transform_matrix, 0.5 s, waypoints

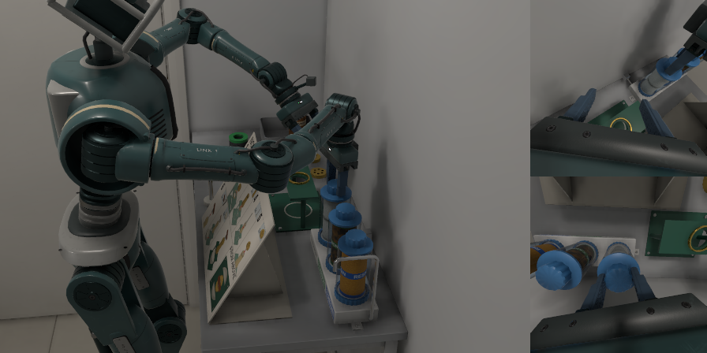R 537 21 204, -1 0 -100, -30 95 1, 43. L 521 214 230, 55 -48 -69, -65 -76 0, 77. Base. Camera 267 -1341 1070, 6 85 -52, 100 -8 -1
right matrix: -0.955 -0.297 -0.014 0.537 -0.298 0.955 0.005 0.021 0.012 0.009 -1.000 0.204; gripper: 0.043
left matrix: 0.523 -0.655 0.546 0.521 -0.450 -0.756 -0.476 0.214 0.724 0.004 -0.690 0.230; gripper: 0.077
base: 0.000 0.000 0.000

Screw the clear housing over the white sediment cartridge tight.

right matrix: -0.645 0.764 -0.002 0.539 0.764 0.645 -0.016 0.021 -0.011 -0.012 -1.000 0.204; gripper: 0.032
left matrix: 0.523 -0.655 0.545 0.521 -0.449 -0.756 -0.476 0.214 0.724 0.004 -0.690 0.230
